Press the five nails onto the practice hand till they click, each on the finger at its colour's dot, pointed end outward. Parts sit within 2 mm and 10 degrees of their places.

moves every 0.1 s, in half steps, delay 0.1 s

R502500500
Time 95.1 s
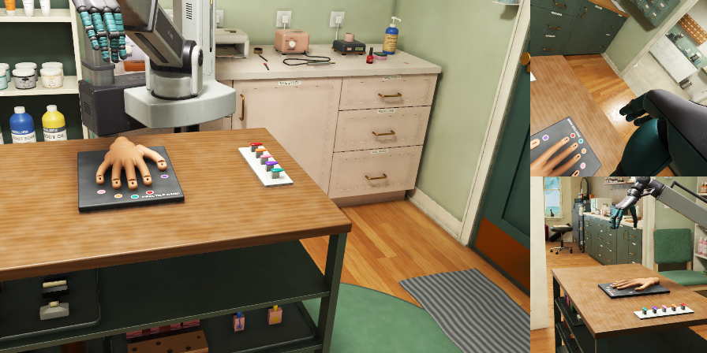C525 R428555500500600500563500422093t515490622i521603619m504605623r487605619l472601598e412517541

R502504500
R502512500e502514500
R502524498e502524498
R502536498e500534500
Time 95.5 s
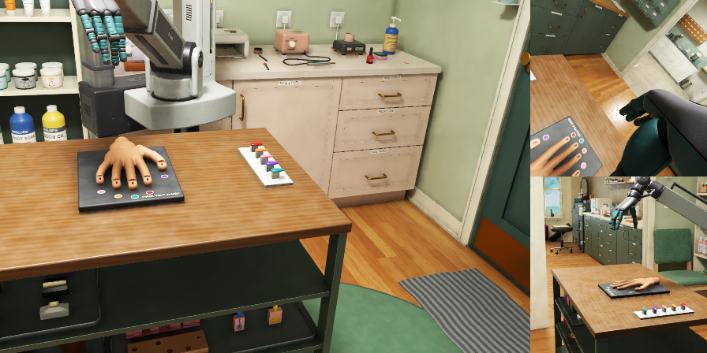C525 R428557500500600500563500422093t515490622i521603619m504605623r487605619l472601598e412518541

R502546498e500544500
R502554500e500552502
R502548500e500548502
R502546500e500546500
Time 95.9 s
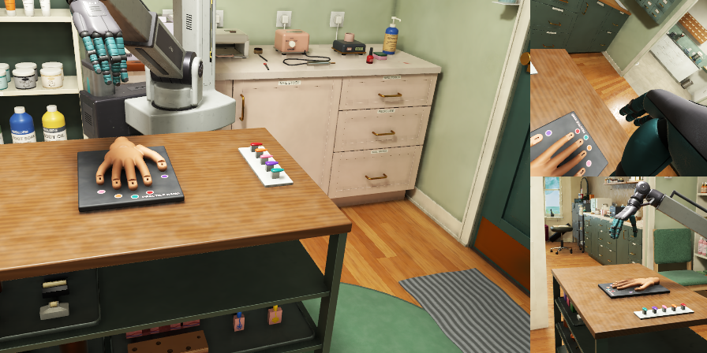C525 R428568500500600500563500422093t515490622i521603619m504605623r487605619l472601598e412530541

R502538500e502538502
R502540500e502540500
R502536500e502536500
R502524498e502526498
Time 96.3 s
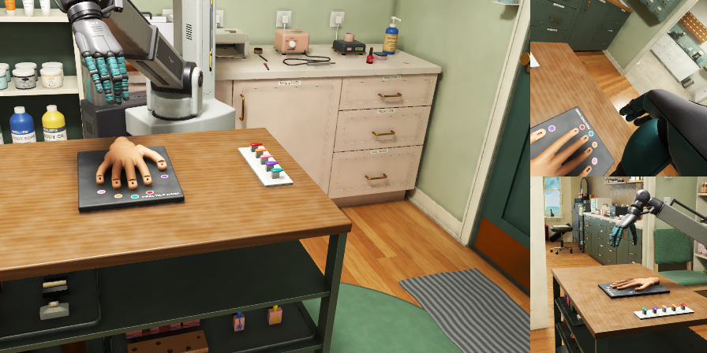C525 R428576500500600500563500422093t515490622i521603619m504605623r487605619l472601598e412537541

R502528498e502528500
R502540500e500540500
R502538500e500538502
R502540500e500540500
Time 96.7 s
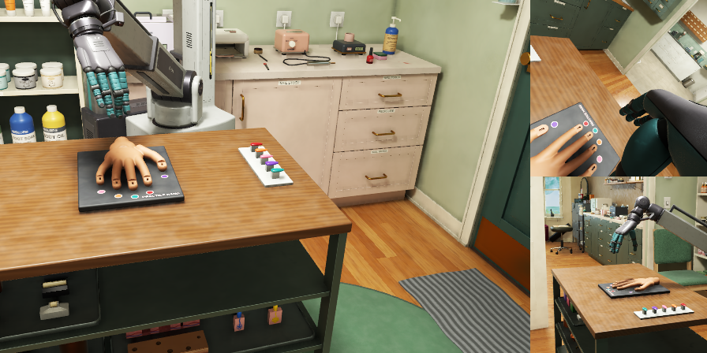C525 R428583500500600500563500422093t515490622i521603619m504605623r487605619l472601598e412544541

R502538500e500538500
R502528498e500528500
R502534498e500534498
R502536500e500538500
